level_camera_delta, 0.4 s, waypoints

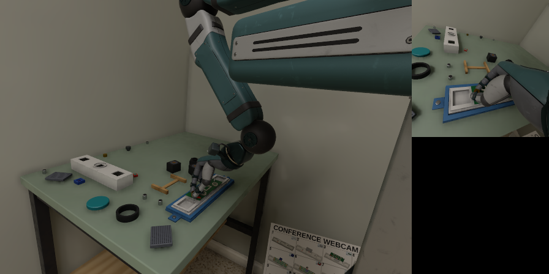R -7 296 512, -36 92 -15, -39 0 92, 2, tips 18 34 124, 16 58 125, 6 44 68. Base. Camera 1133, 2 26 96, 100 -8 0

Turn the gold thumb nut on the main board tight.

R500500500494520520498t502513496i502490496m500500496 B500500500
